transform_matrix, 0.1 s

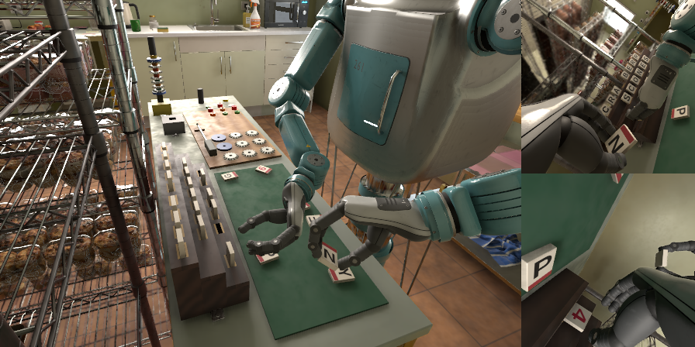R 470 179 104, 98 5 -17, -5 100 4, 38, tips 15 20 124, 21 73 126, 4 73 126. L 383 304 162, 46 -10 -88, -71 56 -43, 28, tips 15 -23 124, 21 -67 125, 4 -66 125. Base. Camera 597 563 501, -30 -79 -53, -94 33 3
right matrix: -0.176 -0.047 0.983 0.470 0.027 0.998 0.052 0.179 -0.984 0.036 -0.175 0.104; gripper: 0.038; thumb: 0.015 0.020 0.124; index: 0.021 0.073 0.126; middle: 0.004 0.073 0.126
left matrix: -0.538 -0.707 0.460 0.383 -0.823 0.559 -0.103 0.304 -0.184 -0.434 -0.882 0.162; gripper: 0.028; thumb: 0.015 -0.023 0.124; index: 0.021 -0.067 0.125; middle: 0.004 -0.066 0.125
base: 0.000 0.000 0.000

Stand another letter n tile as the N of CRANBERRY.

right matrix: -0.293 -0.116 0.949 0.456 0.078 0.986 0.145 0.170 -0.953 0.116 -0.280 0.111; gripper: 0.039; thumb: 0.015 0.020 0.125; index: 0.021 0.073 0.125; middle: 0.004 0.074 0.126
left matrix: -0.566 -0.591 0.575 0.416 -0.775 0.620 -0.126 0.292 -0.282 -0.517 -0.808 0.188; gripper: 0.014; thumb: 0.015 -0.029 0.123; index: 0.021 -0.064 0.125; middle: 0.004 -0.064 0.125
